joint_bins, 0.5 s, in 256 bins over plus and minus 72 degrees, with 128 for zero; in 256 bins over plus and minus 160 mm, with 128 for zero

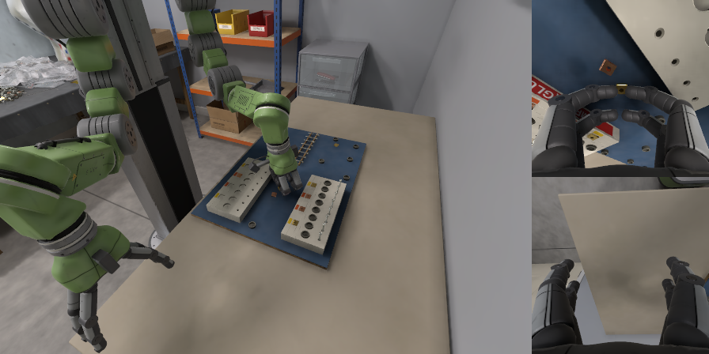R joints 47 -11 64 65 64 -142 -78, 403 -502 91, 18 0 -98, 0 100 0, 126, tips 18 -74 147, 18 74 147, -18 74 147, -18 -74 147. L joints -36 10 45 46 127 124 128, 514 -60 13, 12 13 -99, -74 68 0, 8, tips 18 13 130, 18 -11 130, -18 -10 129, -18 10 129. Torso joints 684. Base. Camera 708 -557 516, -35 67 -66, 90 44 -3

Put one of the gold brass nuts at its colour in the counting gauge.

128 128 128 128 128 128 128 255 128 128 128 128 128 128 128 128 128 128 128 128 126 121 140 130 127 132 95 0 128 126 128 128 129 128 128 130 128 128 126 128 128 128 128 128
